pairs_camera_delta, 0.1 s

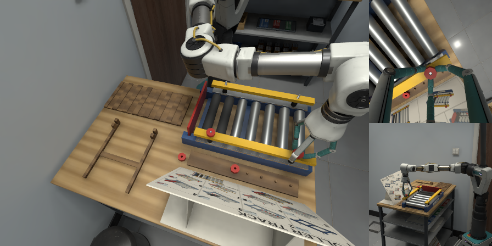R 349 95 599, 7 57 82, 14 81 -57, 25, tips 0 -19 198, 16 10 199, -16 10 199. Base. Camera 683, -7 -57 -82

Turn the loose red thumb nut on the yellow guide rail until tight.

position x=+0 y=-1 z=+0 rotation rx=+2.7 ry=+20.9 rz=+30.4 grip=-15 thumb thumb_x=+0 thumb_y=+11 thumb_z=-3 index index_x=-16 index_y=-10 index_z=-6 middle middle_x=+16 middle_y=-12 middle_z=-7 | base forward=+0 left=+0 turn_left=+0.0
